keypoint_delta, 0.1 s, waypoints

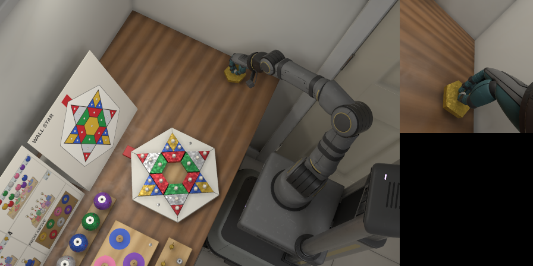R 280 1425 787, 0 100 0, -69 0 72, 3, tips 13 31 104, 20 45 106, 5 48 105. Base. Camera 1461, 10 93 36, 99 -11 0

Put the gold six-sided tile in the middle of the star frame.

R501487500495501503501501496t501509496i499495497m500495498 B499500500
